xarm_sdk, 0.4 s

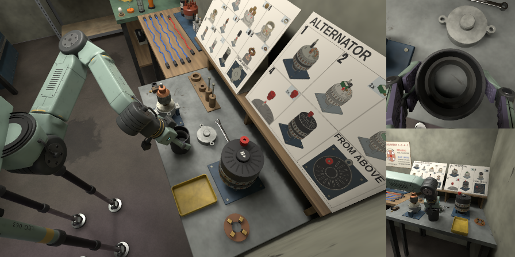R 633 -10 59, 48 13 -87, 26 -97 -1, 81. Base. Camera 562 -398 679, 17 54 -82, 93 -35 -4
arm.set_servo_cartesian([632.7, -9.6, 58.8, -179.7, -29.7, 15.0])
arm.set_gripper_position(577)
base.move(0.0, 0.0, 0.0)

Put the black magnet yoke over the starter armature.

arm.set_servo_cartesian([631.9, -9.2, 66.1, -180.2, -29.9, 14.5])
arm.set_gripper_position(448)
